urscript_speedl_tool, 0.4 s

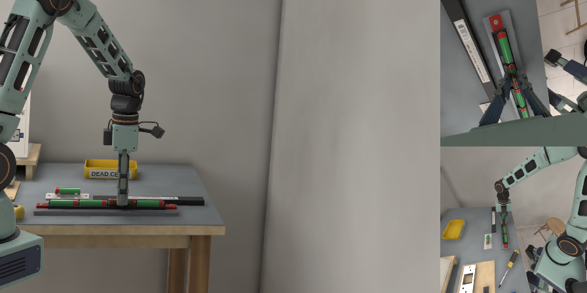R -209 521 1735, -1 100 0, 16 0 -99, 17. Base. Camera 566, 1 22 98, 100 -6 0

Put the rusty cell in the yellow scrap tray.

speedl(in_tool([0.000, -0.068, -0.082, 0.01, 0.00, 0.05]), a=5)
rq_move(254)
set_base([0.000, 0.000, 0.000])
